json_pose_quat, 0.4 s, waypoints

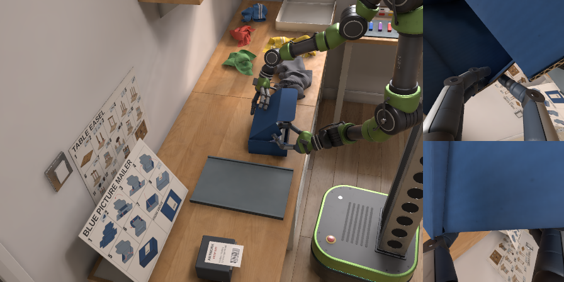R 559 -4 102, -5 85 -53, -56 41 72, 95, tips 0 -57 145, 12 55 147, -12 56 147. L 433 134 122, 99 -14 8, 15 74 -66, 14, tips 0 16 146, 12 -13 146, -12 -17 147. Base. Camera 138 1261 1221, 34 -64 -70, -92 -38 -10
{"right": {"position": [0.559, -0.004, 0.102], "rotation": [0.119, -0.266, 0.833, 0.471], "gripper": 0.095, "thumb": [0.000, -0.057, 0.145], "index": [0.012, 0.055, 0.147], "middle": [-0.012, 0.056, 0.147]}, "left": {"position": [0.433, 0.134, 0.122], "rotation": [0.667, -0.196, 0.651, -0.307], "gripper": 0.014, "thumb": [0.000, 0.016, 0.146], "index": [0.012, -0.013, 0.146], "middle": [-0.012, -0.017, 0.147]}, "base": [0.000, 0.000, 0.000]}

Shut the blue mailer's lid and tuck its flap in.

{"right": {"position": [0.557, -0.003, 0.101], "rotation": [0.122, -0.273, 0.831, 0.468], "gripper": 0.096, "thumb": [0.000, -0.058, 0.145], "index": [0.012, 0.055, 0.146]}, "left": {"rotation": [0.666, -0.197, 0.650, -0.307], "gripper": 0.000, "thumb": [0.000, 0.014, 0.144], "index": [0.012, -0.011, 0.146], "middle": [-0.012, -0.011, 0.145]}}
